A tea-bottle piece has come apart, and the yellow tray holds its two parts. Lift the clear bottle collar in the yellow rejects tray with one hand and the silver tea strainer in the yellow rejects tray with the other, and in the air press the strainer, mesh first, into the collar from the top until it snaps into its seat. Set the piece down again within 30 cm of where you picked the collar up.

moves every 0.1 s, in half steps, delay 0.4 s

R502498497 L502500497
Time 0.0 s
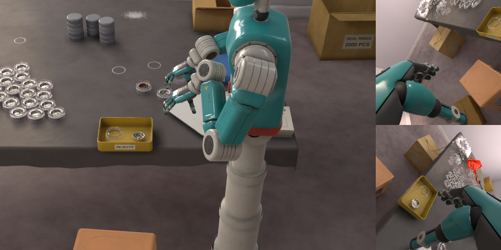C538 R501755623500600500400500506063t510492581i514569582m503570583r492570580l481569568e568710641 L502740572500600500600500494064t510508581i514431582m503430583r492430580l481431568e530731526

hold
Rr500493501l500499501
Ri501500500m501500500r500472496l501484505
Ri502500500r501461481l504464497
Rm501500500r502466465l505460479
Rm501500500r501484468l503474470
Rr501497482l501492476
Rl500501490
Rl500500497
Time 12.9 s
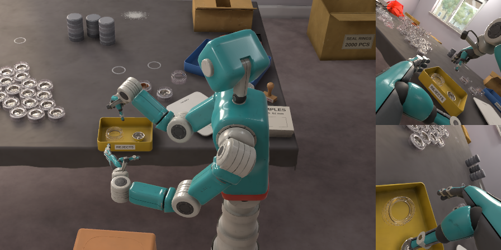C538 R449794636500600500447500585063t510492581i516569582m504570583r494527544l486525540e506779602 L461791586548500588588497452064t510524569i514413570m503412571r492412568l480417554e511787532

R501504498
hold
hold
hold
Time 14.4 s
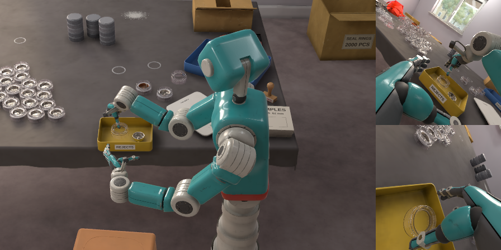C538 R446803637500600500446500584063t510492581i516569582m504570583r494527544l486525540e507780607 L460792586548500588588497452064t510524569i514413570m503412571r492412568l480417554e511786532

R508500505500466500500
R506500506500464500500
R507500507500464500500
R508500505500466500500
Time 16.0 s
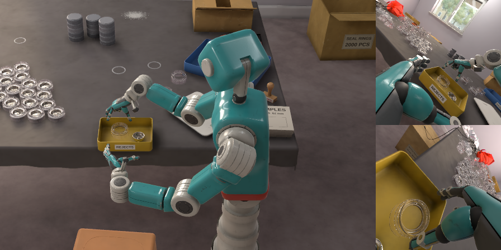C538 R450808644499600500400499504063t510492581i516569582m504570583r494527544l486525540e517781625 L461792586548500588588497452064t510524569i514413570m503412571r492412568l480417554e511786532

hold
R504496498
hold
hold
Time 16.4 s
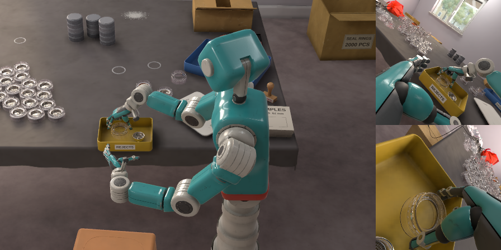C538 R450816644500600500400500504063t510492581i516569582m504570583r494527544l486525540e517781624 L460792586548500588588497452064t510524569i514413570m503412571r492412568l480417554e511786532

Rt500507501i500495501m500495500
Ri500493501
Rt500506500m500495500
Rt500504500i500496500m500495500
Rt500499500i500501500m500495500
Rt500507501i500498500m500498500r500500499l501501499
Rt500516501i499494501m500496500r500500498l501500498
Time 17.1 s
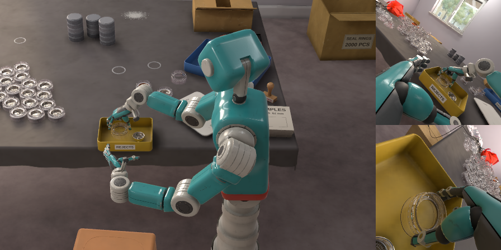C538 R450816644500600500400500504058t510497582i516565583m504566583r494527544l486525540e517781624 L461792586548500588588497452064t510524569i514413570m503412571r492412568l480417554e511786532

Rt501522500i499491501m500493500l501500498
Rt501519500i499491501m500491500r500500498
Rt501518499i499489501r500500498l500500498
Rt501517499
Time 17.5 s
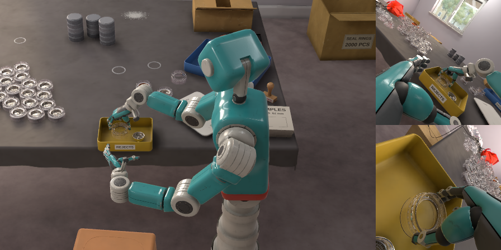C538 R450816644500600500400500504054t510498582i516563583m504562583r494527544l486525540e517781624 L461792586548500588588497452064t510524569i514413570m503412571r492412568l480417554e511786532

Rm500490499r500500498
R504496498l500500498
R504480498
R502462497t501519499i499491500m500492499r500500498
R502436497500498500500
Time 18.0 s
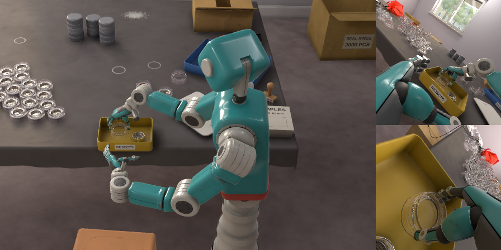C538 R450816644500600500400500504051t510501583i516563583m504563583r494527541l486526537e517781624 L461792586548500588588497452064t510524569i514413570m503412571r492412568l480417554e511786532

R504416493500496500500
R506418480500486500500
R509430463500474500500
R510448454500468500500
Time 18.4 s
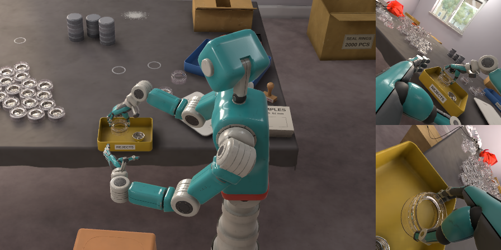C538 R450811644500600500400500504051t510501583i516562583m504562583r494527539l486526535e517781625 L461792586548500588588497452064t510524569i514413570m503412571r492412568l480417554e511786532

R509464452500464500500
R510472450500464500500
R512472451500464500500
R510472450500464500500
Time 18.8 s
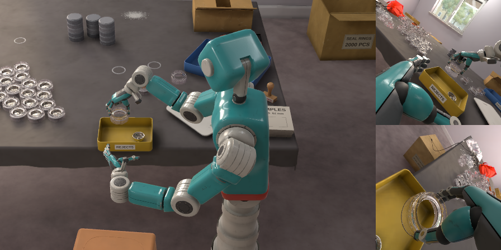C538 R451795639500600500400500490051t510501583i516562583m504563582r494527538l486526535e516779627 L461792586548500588588497452064t510524569i514413570m503412571r492412568l480417554e511786532

R509472452500464500500
R509472452500464500500
R510472450500466500500
R510472450500466500500
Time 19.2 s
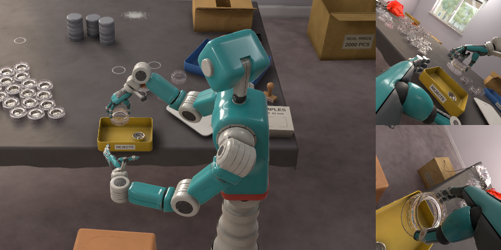C538 R452789629500600500407500464051t510501583i516563583m504563582r494527538l486526535e514778627 L461792586548500588588497452064t510524569i514413570m503412571r492412568l480417554e511786532

R510470450499464502500
R510472450499464502500e482482498
R511474445500464500500t500518499i499490501r500501499l500501499e483480504
R514478438500464500500e483480501
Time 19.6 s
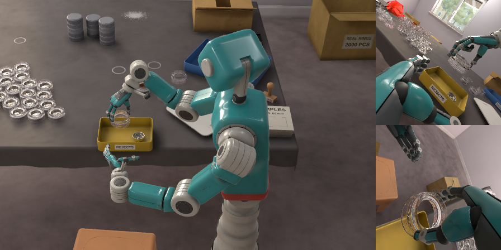C538 R454783618500600500419500441051t510501583i516563583m504563582r494527538l486526535e511776626 L460792586548500588588497452064t510524569i514413570m503412571r492412568l480417554e511786532

R515484424500466500500e483482497
R516492415500468500500e482484491
R517496414500470500500e481492478
R514498429500476500500
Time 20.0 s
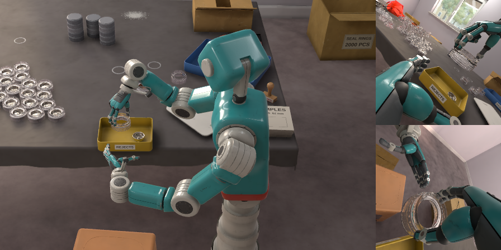C538 R456777607500600500438500421051t510501583i516563583m504563582r494527538l486526534e508773625 L461792586548500588588497452064t510524569i514413570m503412571r492412568l480417554e511786532

R510498450500484500500
R507498474500492500500
hold
hold
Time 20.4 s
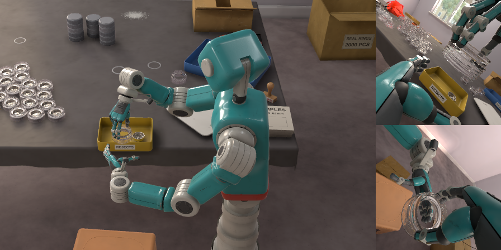C538 R459776590500600500458500409051t509501582i516562583m504563582r494528537l486527534e505770623 L461792586548500588588497452064t510524569i514413570m503412571r492412568l480417554e511786532

L503498499
R501502498498500499500 Lt500498503i500505504m500506504r500505504l501504505
R501514498497500498500 Lt500496504
R502526501494500494500 Lt500496504i500505504m500505504r500505504l501504505
R502536501494500494500 Li500505503m500505503r500505504l501504504
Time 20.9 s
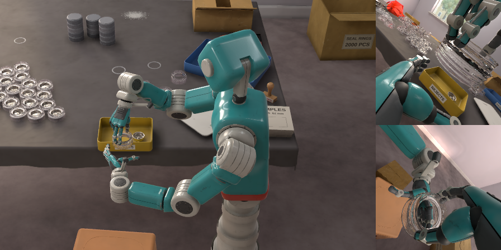C538 R459776585500600500463500407051t509501582i516562583m504563582r494528537l486527534e503771620 L461792586548500588588497452064t510524569i514413570m503412571r492412568l480417554e511786532

R503538499 Li500504503m500504503r500505503
R503534499 Lt500498501i500503502r500503502
R503526499 Lt500497502
Lt500497502m500501500
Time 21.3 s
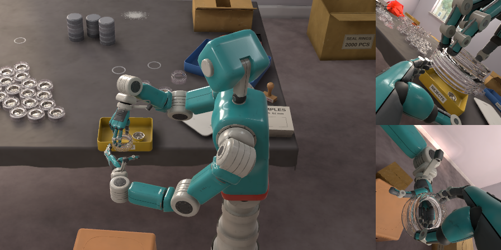C538 R459779585502600498463499407051t509501582i516562583m504563582r494528537l486527534e504772620 L460792586548500588588497452064t510521573i514417574m503417575r492417572l481421559e511786532

R504502498 Lt500491505i500506503m500504501
Lt500499501i501500500m500501500
Lt500493503i500505502m500502501
R501498498 Lt500501500i500504503m500504504r500506504l500505504
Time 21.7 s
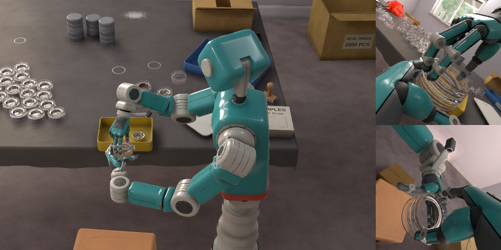C538 R459786585503600496463498407051t509501582i516562583m504563582r494528537l486527534e507775620 L460792586548500588588497452064t510519575i514422577m503421578r492421575l481424562e511786532

Lt500491504i500509505m500510505r500512505l500509507
Rt502518499m501491500r499501499l500501500 Li500510503m500511503r500513504l500509506
Lt500492503i500501500m500512501r500512502l500511506
Lt500501500i500498499m500512500r500514501
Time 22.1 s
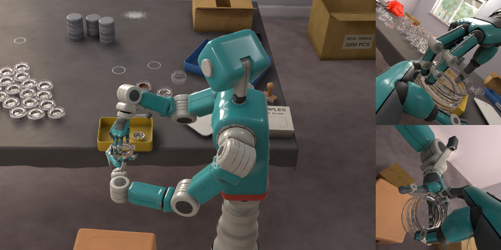C538 R459787585503600496463498407051t509501582i516562583m504563582r494528537l486527534e507775620 L460792586548500588588497452064t510513578i514424578m503423578r492421575l481424562e511786532

Lt500494501i500501500m500502500r500502500l500502501
Lt500477503i500511503m500505501
Lt501461499i499519503m501509500
Rt499518499 Lt502460496i499520502m501514499
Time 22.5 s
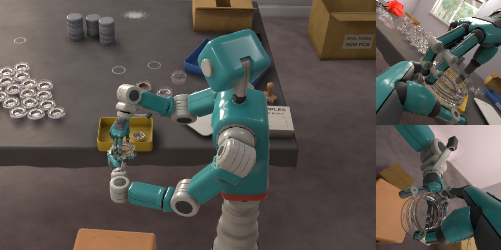C538 R459787585503600496463498407051t511501582i516562583m504562583r493528537l486527534e507775620 L460792586548500588588497452064t509508581i514430581m503434582r492435580l481434569e510786532

Lt503461494i499523503m500521497r500502500l500501500
Li499525503r500504500l500503501
hold
Lm501520497
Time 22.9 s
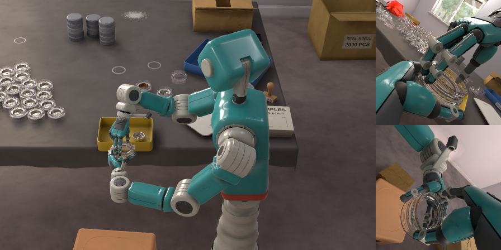C538 R459787585503600496463498407051t511501582i516562583m504562583r493529537l486527534e507775620 L460792586548500588588497452059t509501583i514431581m503434583r492437580l481437571e511786532

hold
hold
Rt499509500i499496500m500496500
Rt499500500i500500501m500499500
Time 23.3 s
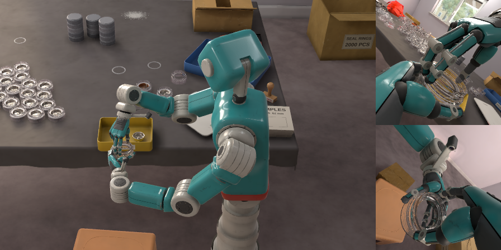C538 R459787585503600496463498407051t511501582i516562583m504562583r493529537l486527534e507775620 L460792586548500588588497452058t509501582i514431582m502435583r492441580l482442572e511786532

Rt500498500i500502500m500502500
Rt500497500i500503500m500504500
Rm500503500
Ri500501500
R503490499i500499500
R503474499
R505460510m500501500r500500501l500500501
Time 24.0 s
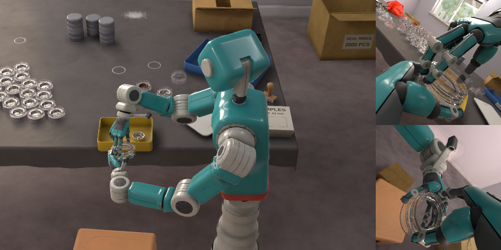C538 R459787585503600496463498407056t511497582i516564584m504564583r493529537l486527534e507775620 L460792586548500588588497452058t509501582i514431582m503436583r492441580l482441572e511786532

R509452534500504500500t500499500i500501500r500499503l500499502
R513462562500506500500t499499500i500502500r500498505e507474545
R515486585502508501500r500499502l501499503e525480558
R516508595503510502500r500500501l500500502
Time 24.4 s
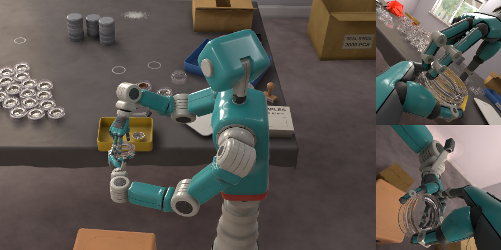C538 R459785585503600496463498407058t511497582i516564583m504565583r493529537l486527534e506774620 L460792586548500588588497452058t509501582i514431582m503436583r492441580l482441572e511786532

R517526593503512502500r500500501l500500502
R516538591503512502500l500500502
R515544588503512502500
R515548585503512502500r500500501
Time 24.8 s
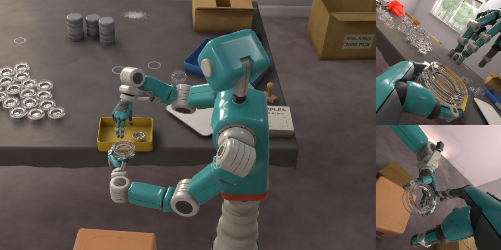C538 R461778598503600497460498409061t510496582i516566583m504566583r493527541l486526536e508770629 L460792586548500588588497452058t509501582i514431582m503436583r492441580l482441572e511786532

R516552583503512502500r500500501
R514558575502510501500r500500501
R511566561502506501500r500500501
R509562541502504501500
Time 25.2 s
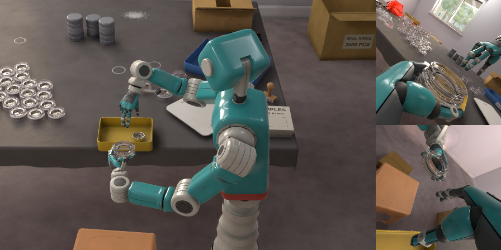C538 R464785618501600498452499412061t510496582i516566583m504566583r493527541l486526538e518771638 L460792586548500588588497452058t509501582i514431582m503436583r492441580l482441572e511786532

R507550523r500500501
R504530509
R503512502
hold
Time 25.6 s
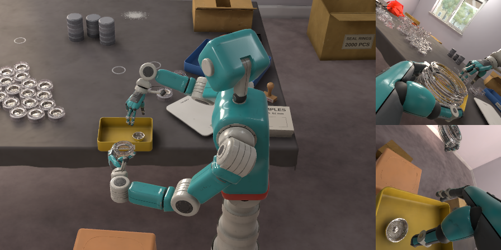C538 R466798635500600499446499416061t510496582i516566583m504566583r493527543l486526539e524772641 L461792586548500588588497452058t509501582i514431582m503436583r492441580l482441572e510786532

hold
hold
hold
hold
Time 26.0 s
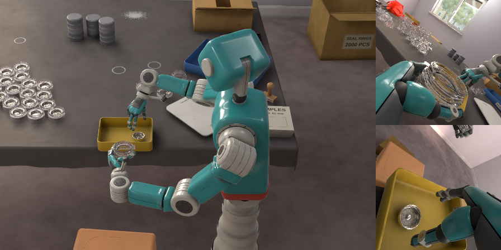C538 R467806639500600499445500417061t510496582i516566583m504566583r493527543l486526539e525773640 L460792586548500588588497452058t509501582i514431582m503436583r492441580l482441572e510786532

R500496496
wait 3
R505518496t500505500i500498500m500496500
R505536496
R505548496i500497500
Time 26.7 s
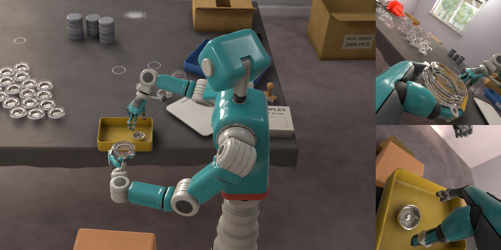C538 R466806638500600500445500417061t510496582i516566583m504566583r493527543l486526539e524773640 L460792586548500588588497452058t509501582i514431582m503436583r492441580l482441572e510786532

R504550498t500500499m501500500
R504542498t500506501i500498500m500497500
R504528498t500499500i500499499m500499500
R504512498t500499500
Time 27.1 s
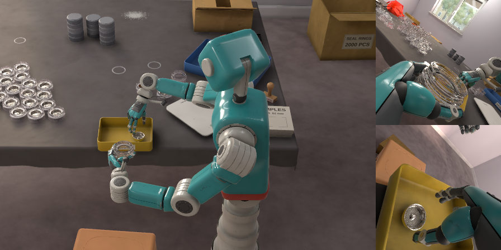C538 R467811638500600499445499417053t510500582i516564583m504563583r493527543l486526539e524774639 L460792586548500588588497452058t509501582i514431582m503436583r492441580l482441572e510786532

R504502498
hold
hold
Rt500505500i500494500m500495500
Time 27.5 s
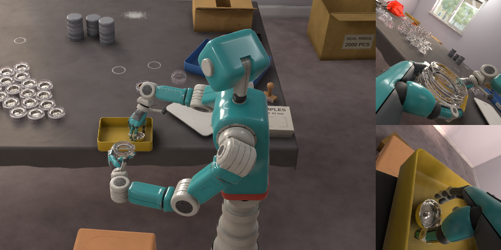C538 R467820638500600499445500416049t510502583i516561583m504561583r493527543l486526539e523776636 L460792586548500588588497452058t509501582i514431582m503436583r492441580l482441572e510786532

hold
Rt500505500i500494500m500495500
Rt500501500i500499500m500499500
Rt500507500i500496500m500497499
Rt500503500i500499500m500498500
Rt500505500i500497500m500497500
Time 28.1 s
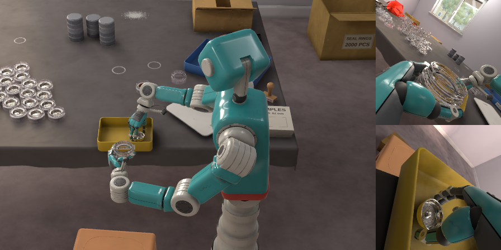C538 R467820638500600499445500416044t510504582i516557582m504558583r493527543l486526539e523776636 L460792586548500588588497452058t509501582i514431582m503436583r492441580l482441572e510786532

Rt501509499i500494500m500495499r500500498l501500499
Rt501511499m500495499
Rt500509499i499494500m500495499l501500498
Rt500506500i499496500m500496500r500500498
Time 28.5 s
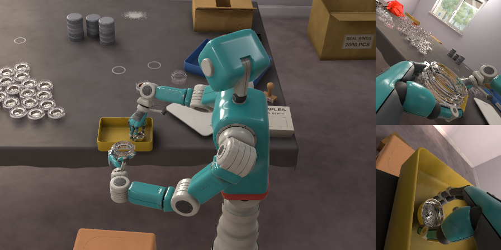C538 R467820638500600499445500416037t510508582i516554583m504555583r493527543l486526539e523776636 L460792586548500588588497452058t509501582i514431582m503436583r492441580l482441572e510786532

Rt500504500m500497500l500500498
R502494497t500503500i500497500m500498500
R502478497t500503500i500498500l499500500
R504458498t500502500i500499500m501499500r500500501l500500501
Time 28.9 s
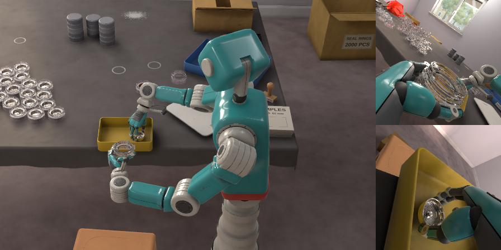C538 R467820638500600499445500416033t510510582i516552583m504553582r493527542l486526537e523776636 L460792586548500588588497452058t509501582i514431582m503436583r492441580l482441572e510786532

R503430495
R503410488t500502500l501500501
R498406466500496500500m500499500r500500501l500500501
R494412442500490500500t501502500
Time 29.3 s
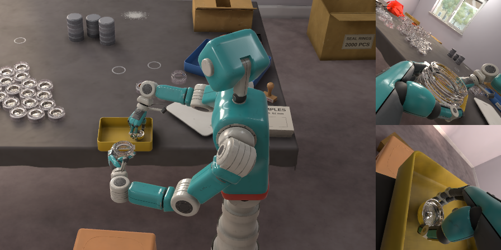C538 R467817638500600500445500416034t510508582i516552583m504553583r493527540l486526536e523776637 L460792586548500588588497452058t509501582i514431582m503436583r492441580l482441572e510786532

R493420425500488500500r500500501l500500501
R492428415500488500500
R492432412500488500500t500501500
R490436411499488502500
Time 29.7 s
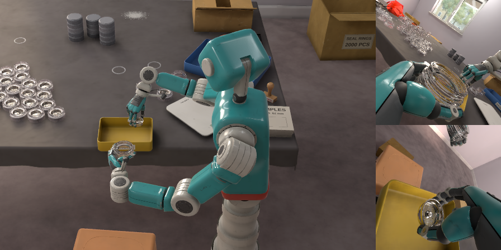C538 R466799633500600500447500415035t510508582i516552583m504553583r493527542l486526537e525772640 L461792586548500588588497452058t509501582i514431582m503436583r492441580l482441572e510786532

R489446405499488502500
R490458399500488500500
R489474398500490500500
R488488403498494499500
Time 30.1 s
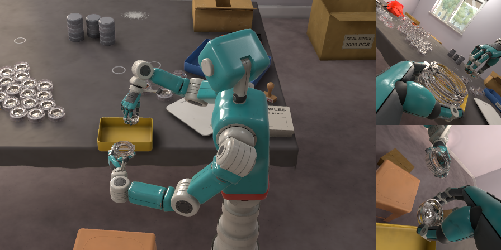C538 R464783616500600500455500411036t510507582i516552583m504553583r493527542l486526538e518771638 L460792586548500588588497452058t509501582i514431582m503436583r492441580l482441572e510786532

R493496422498496499500
R496498446
R499498471
Rr500500501
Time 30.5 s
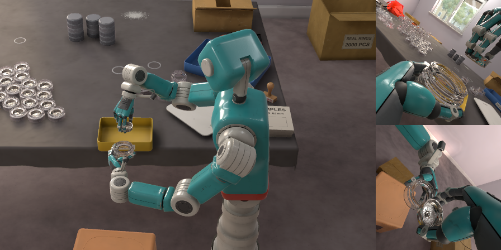C538 R461776595500600500462500408036t510507582i516552583m504553583r493527542l486526538e508769629 L460792586548500588588497452058t509501582i514431582m503436583r492441580l482441572e511786532

Lt502462494i499525502m501519498
R503500499
hold
hold
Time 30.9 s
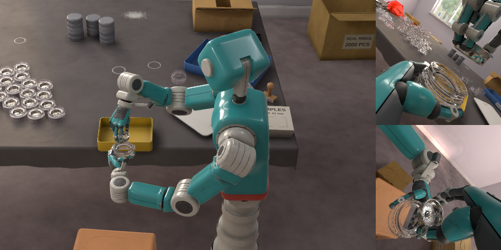C538 R459776585500600500463500407036t510507582i516552583m504553583r493527542l486526538e503769622 L460792586548500588588497452058t509501582i514431582m503436583r492441580l482441572e511786533

R503500499
hold
R503500499
R503500499
Lt504462494i498522502m500519498
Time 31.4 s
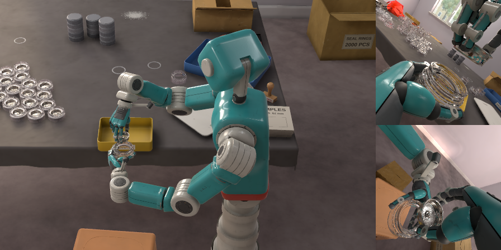C538 R459776585500600500463500407036t510507582i516552583m504553583r493527543l486526538e503769622 L460792586548500588588497452057t509501582i514433582m503436583r492441580l482441572e511786533

hold
R503504499499498502500
R504516500496500502500
R506526502496500502500
R506530502496500502500
R504526500
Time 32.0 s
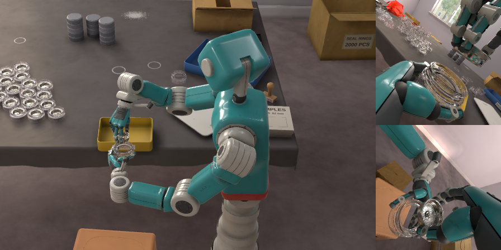C538 R459776585500600499463500407036t510507582i516552583m504553583r493527543l486526538e503769623 L460792586548500588588497452057t510501582i513433582m502436584r492441580l482441572e511786533

R503520499 Lt501461494i500523502
R502512497
hold
hold
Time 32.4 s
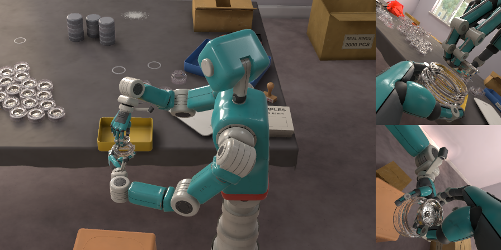C538 R460781586499600497463496407036t510507582i516552583m504553583r493527543l486526538e506772624 L460792586548500588588497452057t510502582i512433582m502437584r492441580l482441572e511786533

hold
R503498499t500501500i500499500
R504500500t501500500i500500501m500500501
Rt500498500i500502500m500502500
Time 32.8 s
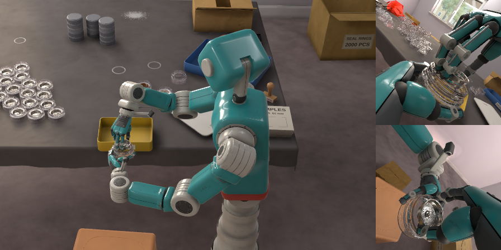C538 R460784586498600496463496407036t510507582i516552583m504553583r493527543l486526538e508774624 L460792586548500588588497452057t509501582i513433582m502436584r492441580l482441572e511786533

Rt500495500i500504500m500505500
Rt500494500i500507499m500507499
Rl500500501
Rt500497500m500502500
Rt499501500
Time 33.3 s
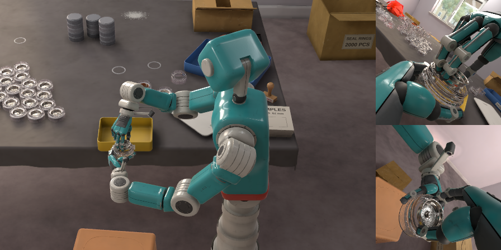C538 R460785586498600496463496407038t511506582i516554583m504554583r493527543l486526538e508774624 L460792586548500588588497452057t509501582i513433582m502436584r492441580l482441572e511786533

Lt501462494i500522502
hold
R503494499
R503490499m500500499
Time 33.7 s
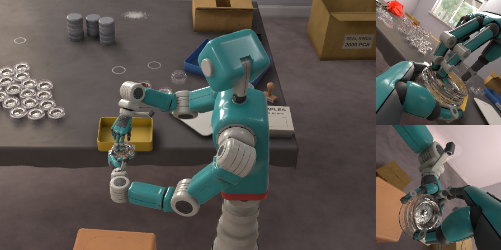C538 R460785586498600496463496407050t510500582i516560583m504560583r493527543l486526539e508774624 L460792586548500588588497452057t509501582i513433582m502436584r492441580l482441572e511786533

R501488498
R501488498
R504490498 Lt504461494
R504494498
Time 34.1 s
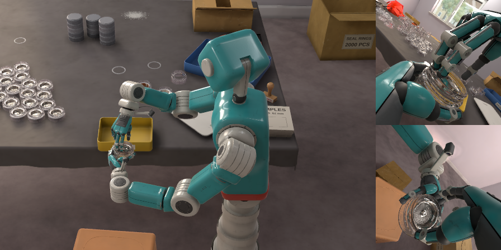C538 R460784586498600496463496407048t510502582i516560583m504560583r493527543l486526539e508774624 L460792586548500588588497452057t507501582i514433582m502436584r492441580l482441572e511786533

hold
hold
R501502498t500503500i500495500m500495501 Lt505461494
R499504497503500499500
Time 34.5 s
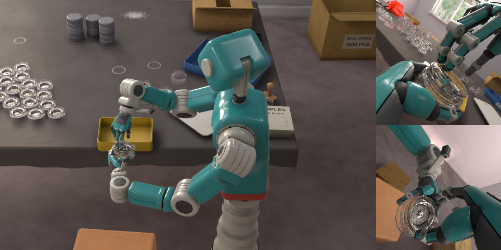C538 R460782586498600496463496407048t510502582i516560583m504560582r493527543l486526539e507773624 L460792586548500588588497452057t507501582i514433582m502436584r492441580l482441572e511786533

R500506496i500495500m500495500
R502504497503500499500t500503500i500495500m500495500
R502502497i500495500m500495500
Rt500503500i500495500m500495500
Ri500495500m500495500
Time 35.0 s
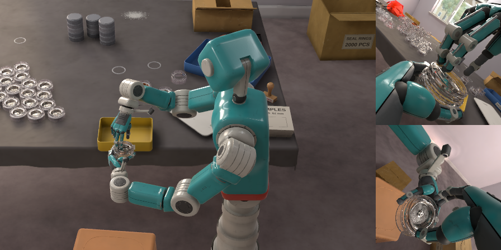C538 R460783586499600497463497407042t510504583i516557583m504556583r493527543l486526539e507773624 L460792586548500588588497452057t509502582i514433582m502436584r492441580l482441572e511786533

Rt500503500i500495500m500495500
Rt500504500i500495500m500495500
Rt500504500i500495500m500495500
Rt500505500i500495500m500495500
